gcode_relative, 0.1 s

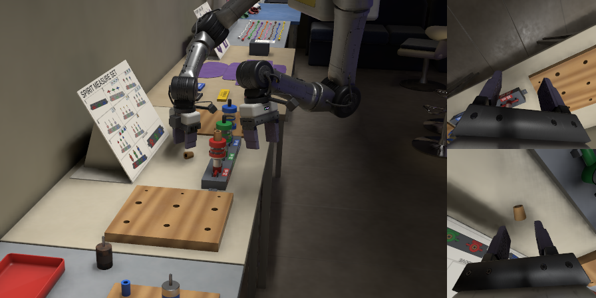R 442 -20 61, 0 0 -100, -51 86 0, 46. L 288 316 179, -11 18 -98, 84 54 0, 67. Base. Camera 695 1673 701, -20 -91 -36, -98 21 2

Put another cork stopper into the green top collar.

T1 G91 G1 X0.1 Y0.8 Z-3.1
